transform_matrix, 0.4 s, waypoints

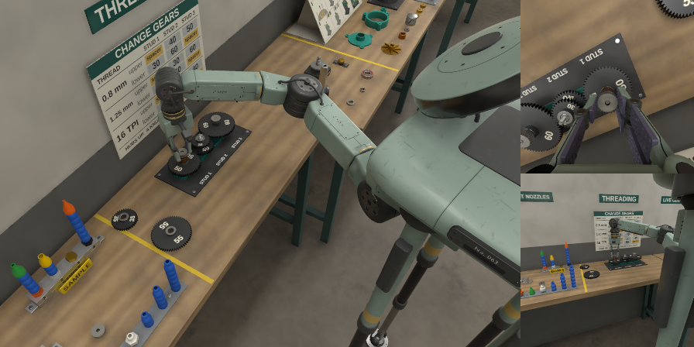R 792 215 90, 0 0 -100, 18 98 0, 29. Base. Camera -24 648 1015, 48 -44 -76, -68 -73 0
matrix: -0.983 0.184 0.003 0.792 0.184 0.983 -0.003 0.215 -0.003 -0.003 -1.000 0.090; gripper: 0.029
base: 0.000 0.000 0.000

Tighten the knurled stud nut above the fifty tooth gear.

matrix: -0.475 0.880 -0.001 0.792 0.880 0.475 -0.004 0.215 -0.003 -0.003 -1.000 0.090; gripper: 0.019
base: -0.001 0.000 0.000
